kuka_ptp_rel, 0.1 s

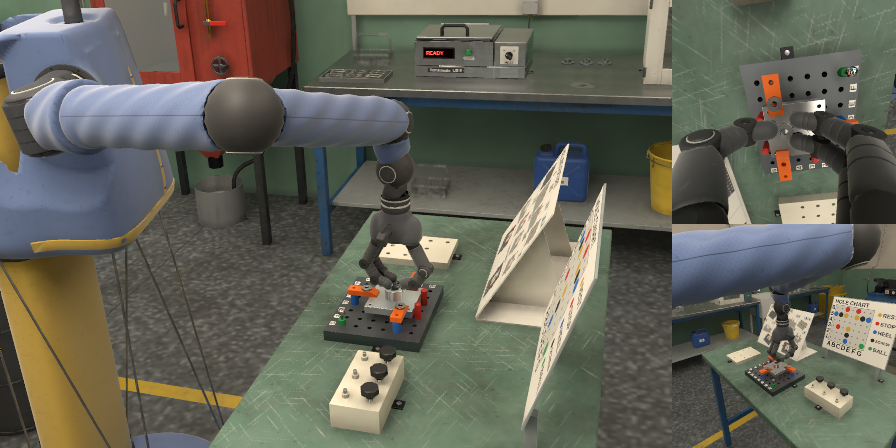R joints 102 34 -113 105 -72 6 1, 743 -172 102, -1 0 -100, -93 36 1, 13, tips 0 -19 158, 15 16 159, -15 18 160. Torso joints 749. Base. Camera 871 -1678 945, -15 90 -42, 99 14 -6

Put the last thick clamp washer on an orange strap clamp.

PTP_REL {A1 1.03, A2 -2.68, A3 -1.88, A4 -1.05, A5 1.95, A6 1.11, A7 1.49}
GRIP(9.2)
SET_torso({t1 1.0})
